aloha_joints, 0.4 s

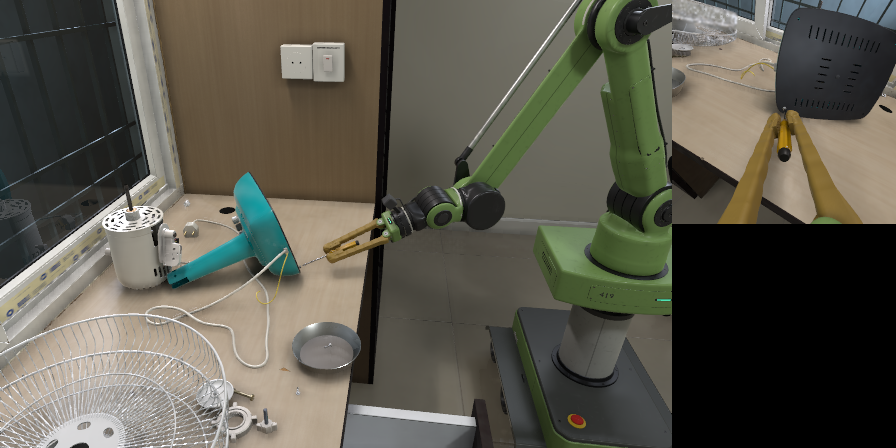R joints 68 28 146 -10 21 165, 339 -777 53, 29 -89 -36, -80 -43 42, 8. Torso joints 14. Camera 1252 -644 606, -88 -12 -46, -13 99 0
[1.187, 0.493, 2.548, -0.170, 0.374, 2.877, 0.08, 0.014]

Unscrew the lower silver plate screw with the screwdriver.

[1.187, 0.496, 2.547, -0.173, 0.374, 2.880, 0.00, 0.014]
